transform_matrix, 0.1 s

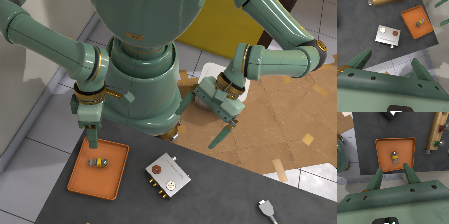R 599 24 107, 27 12 -95, 93 22 29, 56. L 519 261 133, 46 -31 -83, -56 -83 -1, 110. Camera 956 194 888, -52 -1 -85, -23 96 13
right matrix: -0.244 0.931 0.271 0.599 0.968 0.217 0.125 0.024 0.057 0.292 -0.955 0.107; gripper: 0.056
left matrix: 0.683 -0.564 0.465 0.519 -0.470 -0.826 -0.311 0.261 0.559 -0.006 -0.829 0.133; gripper: 0.110

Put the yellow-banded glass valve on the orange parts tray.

right matrix: -0.251 0.900 0.356 0.585 0.964 0.199 0.175 0.018 0.086 0.387 -0.918 0.127; gripper: 0.065
left matrix: 0.683 -0.563 0.464 0.519 -0.471 -0.826 -0.309 0.261 0.558 -0.007 -0.830 0.133
